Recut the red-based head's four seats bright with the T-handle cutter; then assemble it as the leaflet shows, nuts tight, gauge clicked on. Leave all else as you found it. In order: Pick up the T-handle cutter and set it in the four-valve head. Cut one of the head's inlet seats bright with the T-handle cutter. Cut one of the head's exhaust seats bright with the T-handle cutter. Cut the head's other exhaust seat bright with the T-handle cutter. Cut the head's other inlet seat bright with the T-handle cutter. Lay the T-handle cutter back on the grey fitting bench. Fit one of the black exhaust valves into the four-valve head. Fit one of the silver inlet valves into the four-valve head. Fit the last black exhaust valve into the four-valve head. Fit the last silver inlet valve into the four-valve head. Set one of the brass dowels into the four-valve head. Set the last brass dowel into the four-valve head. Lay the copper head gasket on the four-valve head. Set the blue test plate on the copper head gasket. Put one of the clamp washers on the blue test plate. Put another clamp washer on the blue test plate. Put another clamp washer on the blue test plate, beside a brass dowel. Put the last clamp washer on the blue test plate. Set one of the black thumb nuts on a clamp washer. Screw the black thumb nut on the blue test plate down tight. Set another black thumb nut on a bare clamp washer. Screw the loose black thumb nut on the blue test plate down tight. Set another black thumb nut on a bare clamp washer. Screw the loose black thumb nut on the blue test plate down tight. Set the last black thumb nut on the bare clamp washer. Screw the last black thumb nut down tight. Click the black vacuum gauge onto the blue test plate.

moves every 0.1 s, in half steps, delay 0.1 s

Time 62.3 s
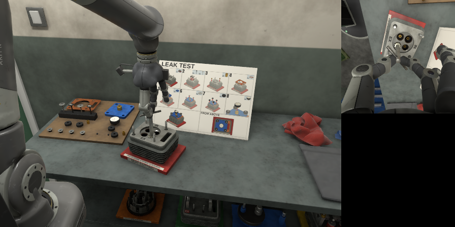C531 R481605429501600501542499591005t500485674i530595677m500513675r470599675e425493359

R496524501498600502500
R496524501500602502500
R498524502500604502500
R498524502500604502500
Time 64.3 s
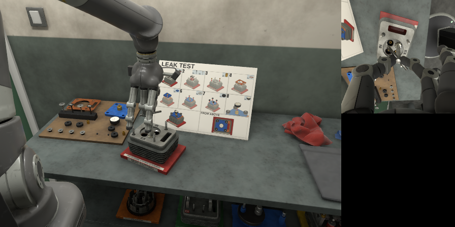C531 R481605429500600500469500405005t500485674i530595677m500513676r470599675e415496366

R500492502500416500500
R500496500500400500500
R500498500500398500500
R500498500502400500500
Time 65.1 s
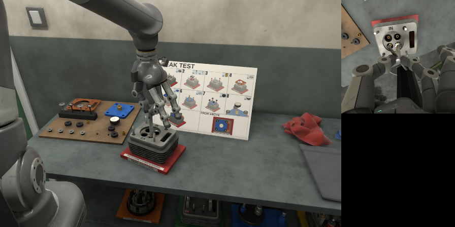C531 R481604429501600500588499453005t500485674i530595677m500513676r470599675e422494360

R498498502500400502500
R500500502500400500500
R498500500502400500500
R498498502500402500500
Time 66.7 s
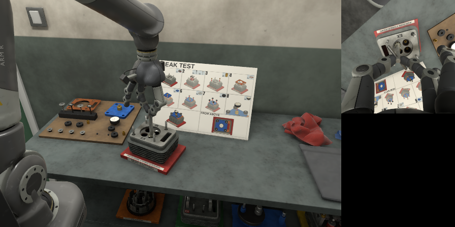C531 R481604429500600500419499559005t500484675i530595677m500513676r470599675e427493357

R498504500500416500500
R498512500500452500500
R500520500500498500500
R498520500500548500500
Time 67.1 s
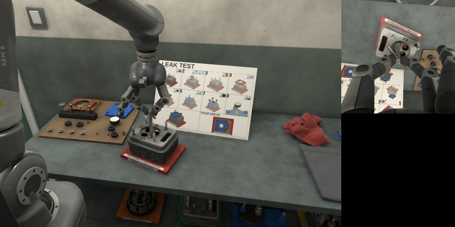C531 R481605429500600501401500515005t500484674i530595677m500513676r470599675e428493357

R498524500498584500500
R498524500498598502500
R498524500498600502500
R498524500498602502500e490504518
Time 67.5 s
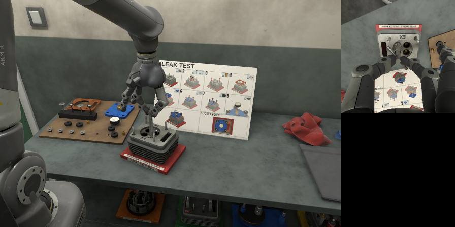C531 R481605429500600501426499567005t500485674i530595677m500513675r470599675e427493358

R496524499498602502500
R496524501498600502500
R496524501498600502500
R496524501498602502500
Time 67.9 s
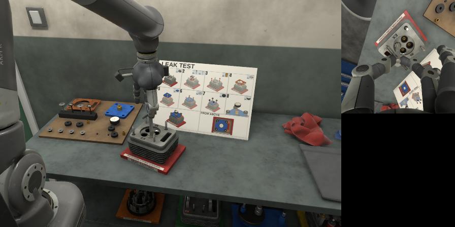C531 R481605429500600501482499598005t500485674i530595677m500513675r470599675e426493359

R496524501500602502500
R496524501500604502500
R496524501498604502500
R498524502498604502500
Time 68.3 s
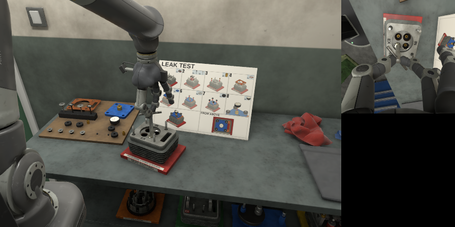C531 R481605429500600501562499578005t500485674i530595677m500513675r470599675e424494360

R498524502500604502500
R496524501500606502500
R498524502498606502500e484508525
R498524502498604502500e482508529
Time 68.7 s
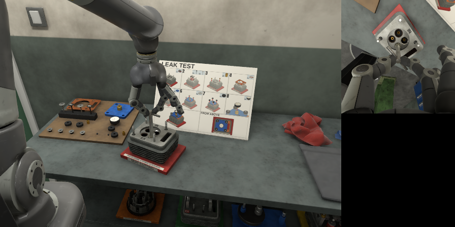C531 R481605429500600501599499512005t500485674i530595677m500513675r470599675e422494361

R498524502500604502500
R498524502500606502500
R498524502500608502500
R498524502500610502500
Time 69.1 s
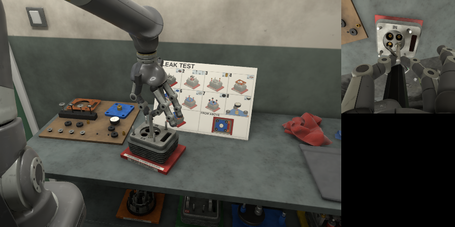C531 R481605429500600501579500439005t500485674i530595677m500513675r470599675e419495364

R498524502500610502500
R498524502498610502500
R498524502498614502500
R498524502500610500500e460522545
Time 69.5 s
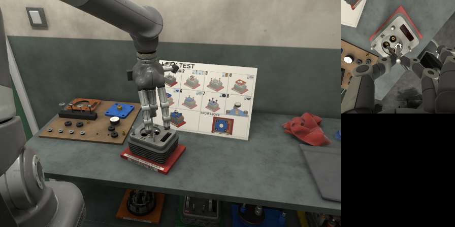C531 R481605429500600500510500401005t500485674i530595677m500513675r470599675e414497369

R498524500500570500500
R498524500500526500500
hold
hold
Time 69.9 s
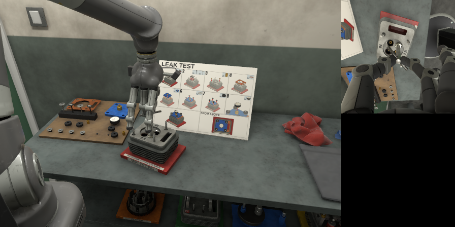C531 R481605429500600500470501405005t500485674i530595677m500513675r470599675e410498372

R498506502
R498492502500496500500
R500490500500456500500
R498492500500414500500
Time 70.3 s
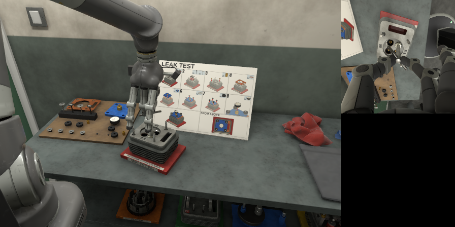C531 R481604429500600500471500404005t500484674i530595677m500513676r470599675e410498371

R500496502500396500500
R500498502500394500500
R500498500502394500500
R498498500502394500500
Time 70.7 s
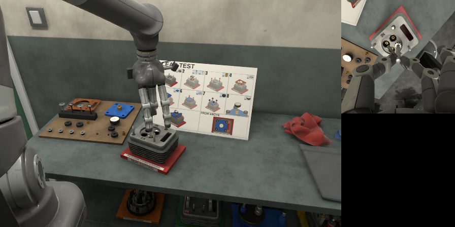C531 R481604429500600499551499414005t500485674i530595677m500513676r470599675e418495364

R500500502500396500500
R500500502500398500500
R498500502502398500500
R498498502502400500500
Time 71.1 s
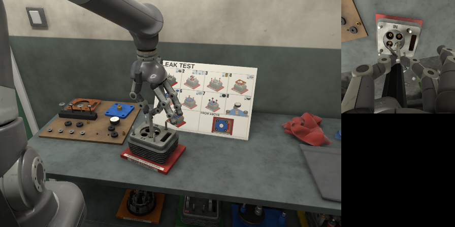C531 R481604429500600499597499477005t500484674i530595677m500513676r470599675e421494361

R498500500500400500500
R498500502500400500500
R498500502500400502500
R498500500500400502500
